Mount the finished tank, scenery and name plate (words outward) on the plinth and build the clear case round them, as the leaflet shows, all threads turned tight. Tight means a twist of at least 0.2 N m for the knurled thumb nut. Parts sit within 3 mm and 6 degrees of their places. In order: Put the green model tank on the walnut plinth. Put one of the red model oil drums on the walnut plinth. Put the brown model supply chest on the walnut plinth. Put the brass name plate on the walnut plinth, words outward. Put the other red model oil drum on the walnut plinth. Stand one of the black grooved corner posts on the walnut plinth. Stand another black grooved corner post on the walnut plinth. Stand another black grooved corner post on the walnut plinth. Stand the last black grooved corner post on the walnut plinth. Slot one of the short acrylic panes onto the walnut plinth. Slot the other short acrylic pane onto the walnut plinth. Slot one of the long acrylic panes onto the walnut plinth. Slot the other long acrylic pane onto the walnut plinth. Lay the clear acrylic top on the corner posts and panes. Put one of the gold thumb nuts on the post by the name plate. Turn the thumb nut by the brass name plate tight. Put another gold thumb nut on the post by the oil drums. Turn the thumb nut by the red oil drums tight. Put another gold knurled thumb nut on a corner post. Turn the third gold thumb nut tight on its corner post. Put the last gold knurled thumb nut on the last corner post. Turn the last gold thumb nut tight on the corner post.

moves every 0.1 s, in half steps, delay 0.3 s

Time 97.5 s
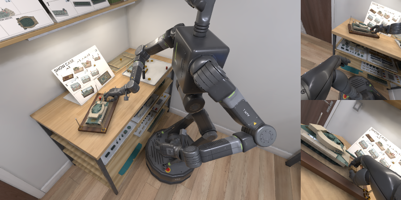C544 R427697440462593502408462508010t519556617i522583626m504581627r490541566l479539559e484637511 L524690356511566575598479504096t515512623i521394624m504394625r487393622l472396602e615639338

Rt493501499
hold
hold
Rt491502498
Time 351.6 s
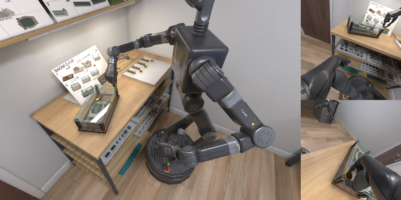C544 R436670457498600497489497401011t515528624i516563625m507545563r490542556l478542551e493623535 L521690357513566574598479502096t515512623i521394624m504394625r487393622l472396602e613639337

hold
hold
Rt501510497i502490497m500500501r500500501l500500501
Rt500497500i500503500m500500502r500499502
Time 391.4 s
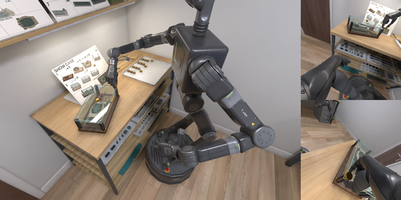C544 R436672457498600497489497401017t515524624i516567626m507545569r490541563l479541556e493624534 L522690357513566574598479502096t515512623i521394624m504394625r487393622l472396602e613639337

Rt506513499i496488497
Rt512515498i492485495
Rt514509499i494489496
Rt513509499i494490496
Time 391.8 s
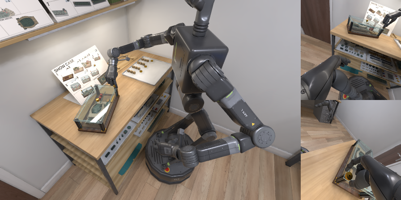C544 R436672457498600497489497401006t499531624i531560625m507545569r490541563l479541556e493624534 L522690357513566574598479502096t515512623i521394624m504394625r487393622l472396602e613639337

Rt513509498i493490495
Rt513511497
Rt513512496i493489495
Rt513514496
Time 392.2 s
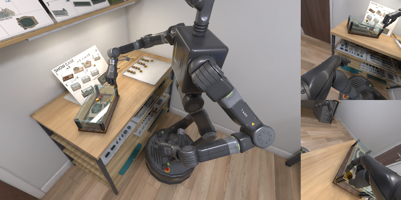C544 R436672457498600497489497401003t503532625i528557625m507545569r490541563l479541556e493624534 L522690357513566574598479502096t515512623i521394624m504394625r487393622l472396602e613639337

Rt513515495i495487495
Ri496486495
Rt510517495
Rt504500500i497501500
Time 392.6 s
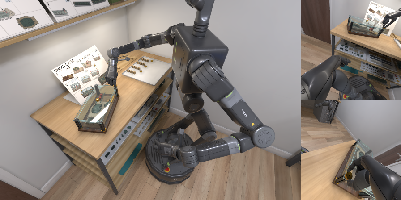C544 R436672457498600497490497401009t509529625i522561626m507545569r490541563l479541556e493624534 L521690357513566574598479502096t515512623i521394624m504394625r487393622l472396602e613639337

Rt502497500i499504500
Rt501496500i499505500
Rt497497499i502503499
Rt490500500i509500500
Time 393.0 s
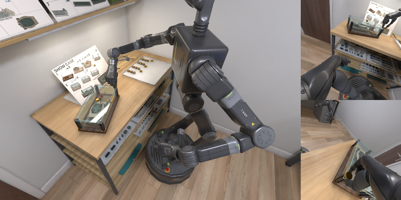C544 R436672457498600497490497401013t516527625i515564626m507545569r490541563l479541556e493624534 L521690357513566574598479502096t515512623i521394624m504394625r487393622l472396602e613639337

Rt485504500i514496500
Rt485508500i514493500
Rt492509499i507492499
Rt503512499i499489498
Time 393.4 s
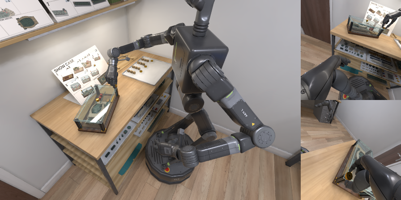C544 R436672457498600497489497401017t513524624i518567625m507545569r490541563l479541556e493624534 L522690357513566574598479502096t515512623i521394624m504394625r487393622l472396602e613639337

Rt511514498i493486496
Rt512514498i492486496
Rt513509499i494490496
Rt513509499i494490496
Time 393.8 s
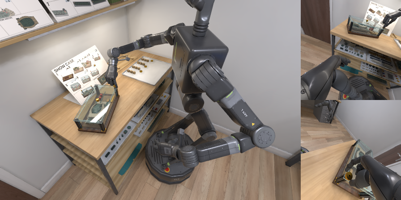C544 R436672457498600497489497401004t500533624i530558625m507545569r490541563l479541556e493624534 L522690357513566574598479502096t515512623i521394624m504394625r487393622l472396602e613639337

Rt514510498i494489495
Rt513511497i493489495
Rt514513496
Rt513514495i494487494
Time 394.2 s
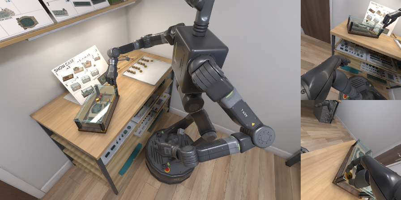C544 R436672457498600497489497401004t503532625i527558625m507545569r490541563l479541556e493624534 L522690357513566574598479502096t515512623i521394624m504394625r487393622l472396602e613639337

Rt512516495i495486495
Rt511517495
hold
Rt503498500i499502500
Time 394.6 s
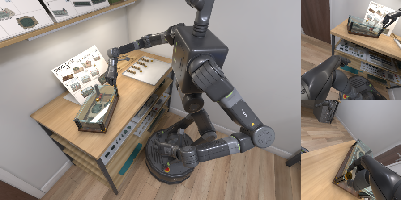C544 R436672457498600497490497401010t509529625i521562626m507545569r490541563l479541556e493624534 L521690357513566574598479502096t515512623i521394624m504394625r487393622l472396602e613639337

Rt502496500i500505500
Rt500496499
Rt493498499i506502499
R498500500t486502500i512497500
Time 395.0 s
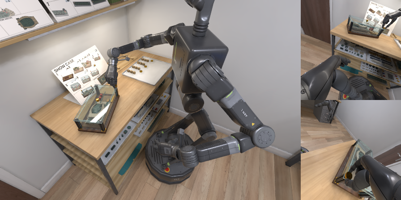C544 R436672457498600497489497401012t516527625i515564626m507545569r490541563l479541556e493624534 L521690357513566574598479502096t515512623i521394624m504394625r487393622l472396602e613639337

Rt484506500i515493500
Rt489508500i510492500
Rt499511500i502491499
Rt508514499i495487497
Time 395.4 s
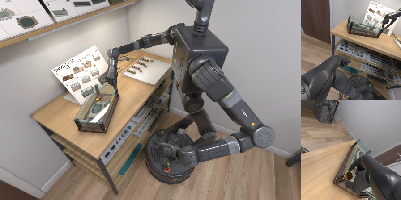C544 R436672457498600497489497401017t510524624i521567625m507545569r490541563l479541556e493624534 L522690357513566574598479502096t515512623i521394624m504394625r487393622l472396602e613639337

Rt512515498i492485495
Rt513509499i493489496
hold
Rt513509498i493490495
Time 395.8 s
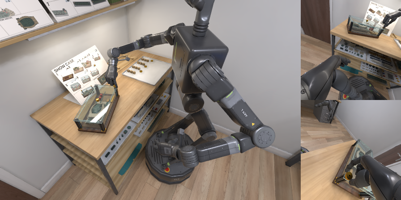C544 R436672457498600497489497401002t501534625i530557625m507545569r490541563l479541556e493624534 L522690357513566574598479502096t515512623i521394624m504394625r487393622l472396602e613639337

Rt513511497
Rt513512496i493489495
Rt513514495
Rt513515495i495486494
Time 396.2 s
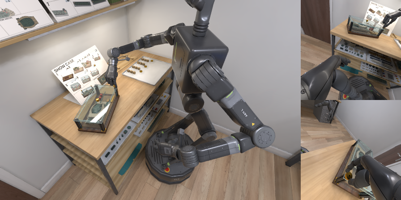C544 R436672457498600497489497401006t505531625i526559626m507545569r490541563l479541556e493624534 L522690357513566574598479502096t515512623i521394624m504394625r487393622l472396602e613639337

Ri496485495
Rt509517495
Rt504500500i498501500
Rt502496500i500504500
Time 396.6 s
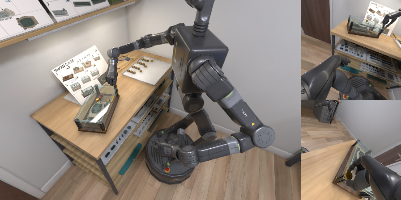C544 R436672457498600497490497401011t512528625i519563626m507545569r490541563l479541556e493624534 L521690357513566574598479502096t515512623i521394624m504394625r487393622l472396602e613639337

Rt501496499i500504499
Rt496497499i504503499
Rt488501500i510500500
Rt484505500i514495500
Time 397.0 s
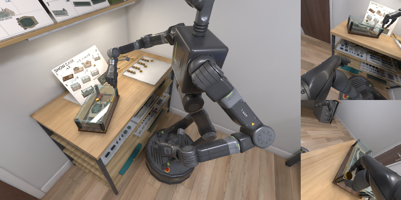C544 R436672457498600497490497401014t517526625i515565626m507545569r490541563l479541556e493624534 L521690357513566574598479502096t515512623i521394624m504394625r487393622l472396602e613639337

Rt486508500i513493500
Rt494509499i505491499
Rt504512499i497488498
Rt511515499i492485496
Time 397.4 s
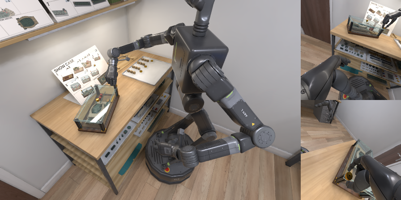C544 R436672457498600497489497401013t504526625i527564625m507545569r490541563l479541556e493624534 L522690357513566574598479502096t515512623i521394624m504394625r487393622l472396602e613639337

Rt514510500
Rt513509499i494490496
Rt513509498i493490495
Rt513510497
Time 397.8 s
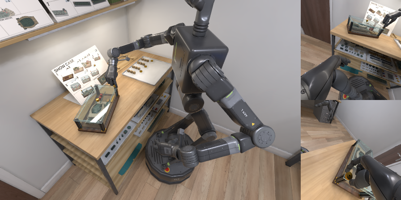C544 R436672457498600497489497401002t501534624i529556625m507545569r490541563l479541556e493624534 L522690357513566574598479502096t515512623i521394624m504394625r487393622l472396602e613639337

Rt513512497i493489495
Rt513513496i494488495
Rt513515495i494487494
Rt512516495i496486495
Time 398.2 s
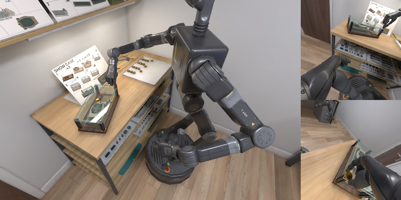C544 R436672457498600497490497401007t506530625i525560625m507545569r490541563l479541556e493624534 L522690357513566574598479502096t515512623i521394624m504394625r487393622l472396602e613639337

Ri498485495
Rt504500499i498500500
Rt503498500i499503500
Rt502496500i499504500
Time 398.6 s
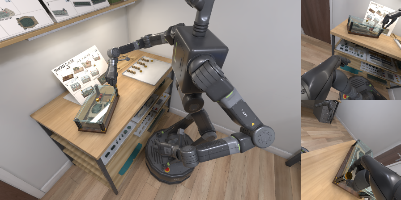C544 R436672457498600497490497401011t513528625i517563626m507545569r490541563l479541556e493624534 L521690357513566574598479502096t515512623i521394624m504394625r487393622l472396602e613639337

Rt499497500i501503500
Rt491499500i507501500
Rt485503500i513497500
Rt484507499i514493499
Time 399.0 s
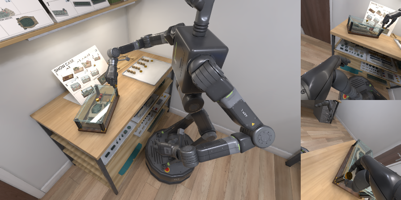C544 R436672457498600497490497401015t517525625i515566626m507545569r490541563l479541556e493624534 L522690357513566574598479502096t515512623i521394624m504394625r487393622l472396602e613639337

Rt491509499i509492499
Rt501511499i500490498
Rt509514499i493487497
Rt512514498i492486495
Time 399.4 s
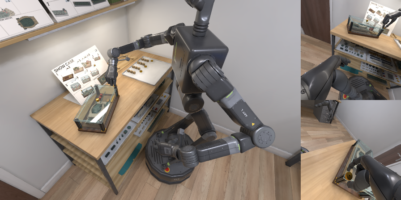C544 R436672457498600497489497401013t503527625i528564626m507545569r490541563l479541556e493624534 L522690357513566574598479502096t515512623i521394624m504394625r487393622l472396602e613639337

Rt513510499i494489496
Ri495490496
Rt514510498i494489496
Rt514511497i493489495
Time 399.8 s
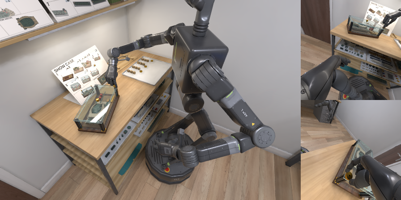C544 R436672457498600497489497401002t501534624i528557625m507545569r490541563l479541556e493624534 L522690357513566574598479502096t515512623i521394624m504394625r487393622l472396602e613639337

Rt514512496i493489495
Rt514514495i493488494
Rt513515495
Rt512516495i497485495
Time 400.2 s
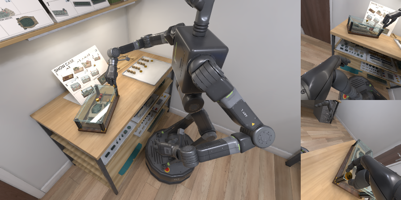C544 R436672457498600497490497401007t506530625i524560626m507545569r490541563l479541556e493624534 L522690357513566574598479502096t515512623i521394624m504394625r487393622l472396602e613639337

hold
Rt504499500i498502500
Rt503496500i498505500
Rt502496500i499505500
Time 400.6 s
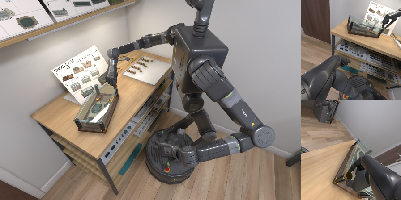C544 R436672457498600497490497401011t513528624i517563625m507545569r490541563l479541556e493624534 L521690357513566574598479502096t515512623i521394624m504394625r487393622l472396602e613639337

Rt496498500i505502500
Rt488502500i512498500
Rt484506500i515494500
Rt487508500i511492500
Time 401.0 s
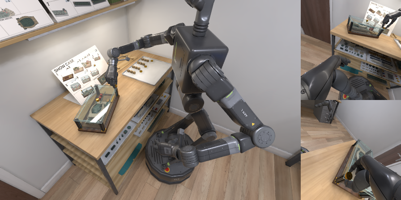C544 R436672457498600497490497401016t516525625i515567626m507545569r490541563l479541556e493624534 L522690357513566574598479502096t515512623i521394624m504394625r487393622l472396602e613639337

Rt496510500i503491499
Rt506513499i495488497
Rt512515498i492485495
Rt514510499i494489496
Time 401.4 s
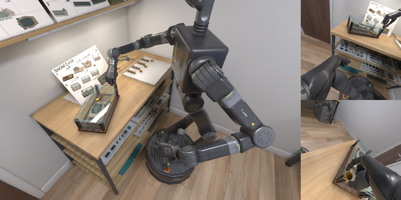C544 R436672457498600497489497401008t500530625i531561626m507545569r490541563l479541556e493624534 L522690357513566574598479502096t515512623i521394624m504394625r487393622l472396602e613639337

Ri494489496
Rt513509498
Rt514510497i493489495
Rt515511496i493489494
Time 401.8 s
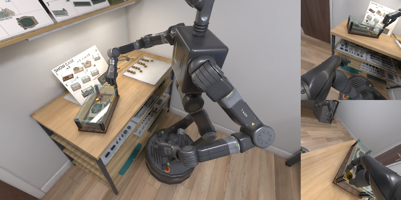C544 R436672457498600497489497401002t502534625i529557625m507545569r490541563l479541556e493624534 L521690357513566574598479502096t515512623i521394624m504394625r487393622l472396602e613639337

Rt515512496i493489494
Rt515514496i494488495
Rt514515495i495487495
Rt514516495
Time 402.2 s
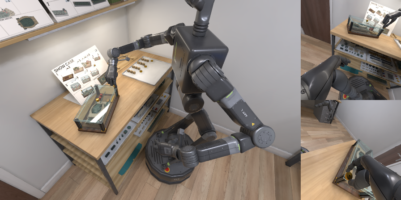C544 R436672457498600497490497401006t504531624i525559626m507545569r490541563l479541556e493624534 L522690357513566574598479502096t515512623i521394624m504394625r487393622l472396602e613639337

Rt509515496i499486496
Rt508507498i500494498
Rt507498500i499503500
Rt507495500i499505500
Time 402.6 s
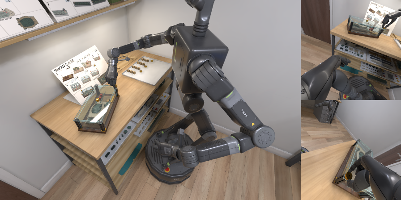C544 R436672457498600497490497401010t509528624i516562625m507545569r490541563l479541556e493624534 L521690357513566574598479502096t515512623i521394624m504394625r487393622l472396602e613639337

hold
Rt501498500
Rt499499500i500501500
Ri501501500
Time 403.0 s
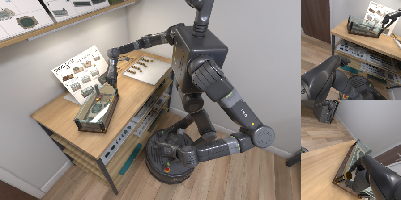C544 R436672457498600497490496401016t516525624i515566626m507545569r490541563l479541556e493624534 L521690357513566574598479502096t515512623i521394624m504394625r487393622l472396602e613639337

Rt500501500i500501500m500500501
Rt499501500i500501500m500499504r500500502l500499501
Ri500501500l500500502
Rm500499503r500500502l500500502
R498492502r500500502l500500501
R499486504l500499501
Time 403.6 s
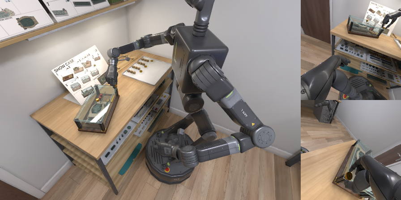C544 R436672457498600497489497401017t516524624i515568626m507545571r490541563l479541557e493624534 L522690357513566574598479502096t515512623i521394624m504394625r487393622l472396602e613639337

R499486504
R498494502500498500500
R498498500l501499501
hold
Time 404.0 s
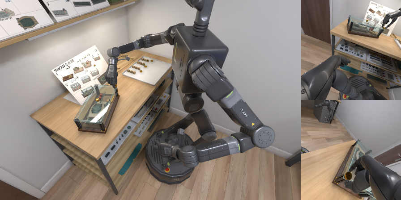C544 R436671458498600497489497401017t515524624i515569626m507543574r490541566l478540559e493623535 L522690357513566574598479502096t515512623i521394624m504394625r487393622l472396602e613639337

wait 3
R500500500
hold
hold
R498500500
hold
hold
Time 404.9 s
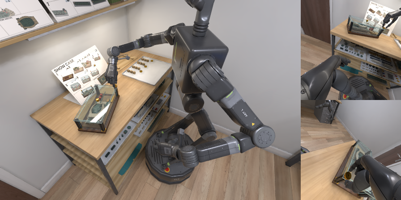C544 R436670458498600497490497401017t515524624i515569626m507543574r490541566l479539560e493623535 L522690357513566574598479502096t515512623i521394624m504394625r487393622l472396602e613639337

Rt500499500i500501500m499500501
Rt500493501i501509501m499501510
Rt500483503i502520502m498508530
Rt500471500i506528500m498535546
Rt500472498i507526498m498553540
Rt500480496i506516497m501548520
Ri503508498m503527504
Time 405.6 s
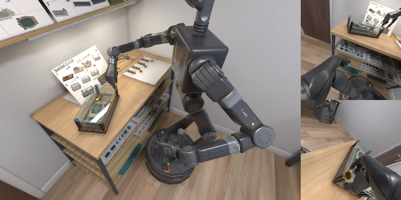C544 R436670458498600497490497401037t515513626i517584628m505546595r490541566l479539560e493623535 L522690357513566574598479502096t515512623i521394624m504394625r487393622l472396602e613639337

Rt500496499m502515499
hold
hold
Rm500502500
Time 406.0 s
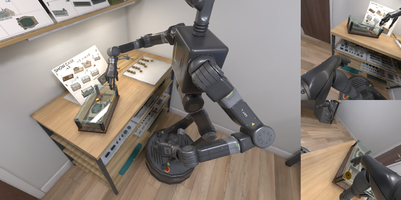C544 R436670458498600497490497401096t515489623i524605624m506599625r490541566l479539560e493623535 L522690357513566574598479502096t515512623i521394624m504394625r487393622l472396602e613639337

Rt500510501i500495501m500494500
Rt500512501i500490501m500488500
Rt500512501i500488501m500487500
Rt500511500i500488500m500487500
Rt500513500i500489500m500488500
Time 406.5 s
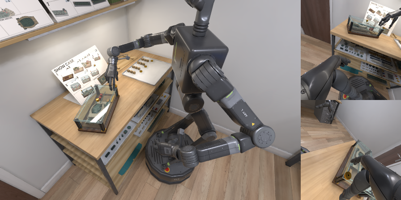C544 R436670458498600497490497401096t515490623i524604625m506605625r490541566l479539560e493623535 L522690357513566574598479502096t515512623i521394624m504394625r487393622l472396602e613639337

R498500500t500512500i500489500m500488500
Rt500512500i500489500m500488500
Rt500511500i500489500m500488500
Rt500510500i500489500m500494500
